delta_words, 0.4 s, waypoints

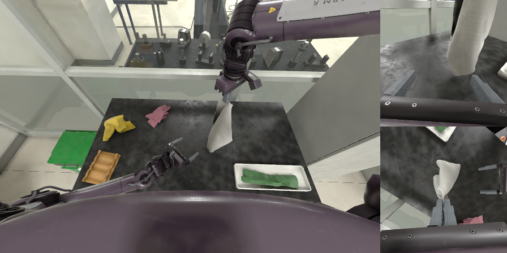R 145 425 394, 4 100 4, -79 6 -62, 2. L -11 703 309, 66 37 66, 71 0 -71, 110. Base. Head 0 58. Camera 1622, 0 85 53, 100 0 0

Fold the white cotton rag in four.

R right 0 tipaway 0 close 2 B500500500
